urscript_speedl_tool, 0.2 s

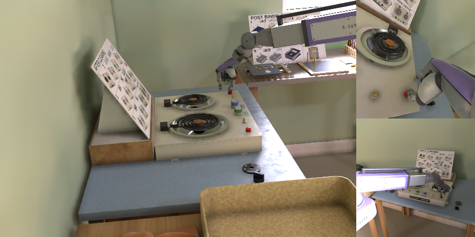R 156 573 1650, 0 100 -1, -89 0 46, 9, tips 16 28 121, 15 68 123, 7 37 87, -8 32 79, -18 32 70. Base. Camera 662, -3 39 92, 100 8 0

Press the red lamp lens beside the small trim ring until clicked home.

speedl(in_tool([0.000, -0.002, 0.022, 0.00, 0.00, 0.00]), a=5)
rq_move(226)
set_thumb([0.000, 0.000, 0.000])
set_index([0.000, 0.000, 0.000])
set_middle([0.000, 0.000, 0.000])
set_ring([0.000, 0.000, 0.000])
set_little([0.000, 0.000, 0.000])
set_base([0.000, 0.000, 0.00])
